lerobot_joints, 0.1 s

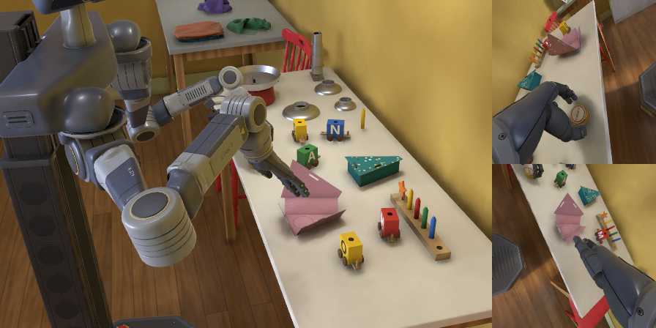R joints 59 91 -78 116 91 -82 18, 382 -173 186, -24 -20 -95, 72 62 -31, 29, tips 56 104 75, 27 144 97, 5 151 106, -17 145 97, -40 123 85. L joints 92 38 -75 103 70 -89 -54, 388 303 32, 0 0 -100, -59 81 0, 60, tips 15 -10 125, 24 -85 126, 7 -85 125, -10 -40 66, -21 -39 60. Torso joints 503. Base. Camera 354 -1183 876, 0 86 -50, 100 -4 -6
{"right_j1.pos": 58.5, "right_j2.pos": 91.5, "right_j3.pos": -77.6, "right_j4.pos": 116.3, "right_j5.pos": 91.3, "right_j6.pos": -82.3, "right_j7.pos": 17.6, "right_grip.pos": 30, "right_thumb_x.pos": 55.8, "right_thumb_y.pos": 103.7, "right_thumb_z.pos": 74.7, "right_index_x.pos": 26.5, "right_index_y.pos": 143.7, "right_index_z.pos": 96.8, "right_middle_x.pos": 4.5, "right_middle_y.pos": 150.6, "right_middle_z.pos": 105.7, "right_ring_x.pos": -17.4, "right_ring_y.pos": 144.6, "right_ring_z.pos": 97.3, "right_little_x.pos": -39.8, "right_little_y.pos": 122.5, "right_little_z.pos": 85.2, "left_j1.pos": 91.7, "left_j2.pos": 37.8, "left_j3.pos": -74.5, "left_j4.pos": 103.4, "left_j5.pos": 70.2, "left_j6.pos": -89.2, "left_j7.pos": -54.4, "left_grip.pos": 62, "left_thumb_x.pos": 15.0, "left_thumb_y.pos": -9.8, "left_thumb_z.pos": 124.8, "left_index_x.pos": 23.6, "left_index_y.pos": -84.9, "left_index_z.pos": 125.7, "left_middle_x.pos": 6.5, "left_middle_y.pos": -84.5, "left_middle_z.pos": 125.3, "left_ring_x.pos": -9.8, "left_ring_y.pos": -40.1, "left_ring_z.pos": 66.4, "left_little_x.pos": -21.4, "left_little_y.pos": -39.4, "left_little_z.pos": 59.6, "t1.pos": 502.9, "forward.pos": 0.0, "left.pos": 0.0, "turn_left.pos": 0.0}

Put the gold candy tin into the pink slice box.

{"right_j1.pos": 58.5, "right_j2.pos": 91.5, "right_j3.pos": -77.6, "right_j4.pos": 116.3, "right_j5.pos": 91.3, "right_j6.pos": -82.3, "right_j7.pos": 17.6, "right_grip.pos": 30, "right_thumb_x.pos": 55.6, "right_thumb_y.pos": 103.5, "right_thumb_z.pos": 75.2, "right_index_x.pos": 26.5, "right_index_y.pos": 142.9, "right_index_z.pos": 97.0, "right_middle_x.pos": 4.5, "right_middle_y.pos": 153.2, "right_middle_z.pos": 101.9, "right_ring_x.pos": -17.3, "right_ring_y.pos": 144.6, "right_ring_z.pos": 97.3, "right_little_x.pos": -39.7, "right_little_y.pos": 122.5, "right_little_z.pos": 85.2, "left_j1.pos": 92.5, "left_j2.pos": 36.5, "left_j3.pos": -75.6, "left_j4.pos": 102.5, "left_j5.pos": 69.0, "left_j6.pos": -88.5, "left_j7.pos": -55.8, "left_grip.pos": 62, "left_thumb_x.pos": 15.2, "left_thumb_y.pos": -9.6, "left_thumb_z.pos": 124.8, "left_index_x.pos": 23.7, "left_index_y.pos": -84.7, "left_index_z.pos": 125.7, "left_middle_x.pos": 6.5, "left_middle_y.pos": -84.8, "left_middle_z.pos": 125.9, "left_ring_x.pos": -9.8, "left_ring_y.pos": -40.1, "left_ring_z.pos": 66.5, "left_little_x.pos": -21.2, "left_little_y.pos": -39.4, "left_little_z.pos": 59.6, "t1.pos": 502.9, "forward.pos": 0.0, "left.pos": 0.0, "turn_left.pos": 0.0}
